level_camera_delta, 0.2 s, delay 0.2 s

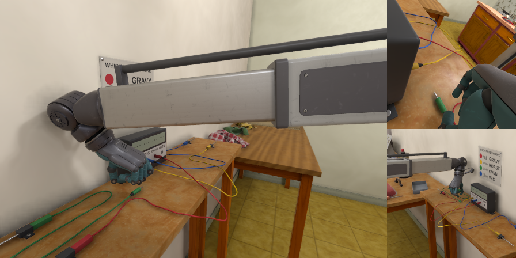R -155 259 471, -5 99 14, 99 3 14, 10, tips 17 27 104, 18 68 105, 6 36 87, -9 32 78, -18 32 70. Base. Camera 293, 1 22 98, 100 -3 0

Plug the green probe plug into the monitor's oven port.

R501507500500500500501t500500500i500500500m500500500r500500500l500500500 B500500500
